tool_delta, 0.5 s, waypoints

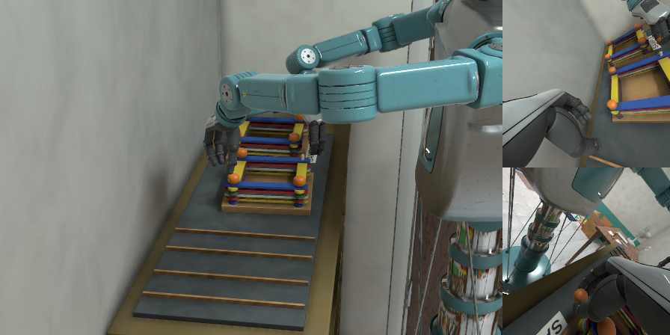R 154 768 1839, -1 100 0, 14 0 -99, 20, tips 15 29 124, 24 65 125, 6 64 125. L -63 674 1529, 1 100 0, 54 0 -84, 36, tips 15 -21 124, 24 -72 126, 6 -72 125. Base. Camera 834, 0 41 91, 100 1 0

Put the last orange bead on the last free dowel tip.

R462574447499500526485t501507499i499496499m500497499 L500500500500500500501t500500500i500500500m500500500 B500500500
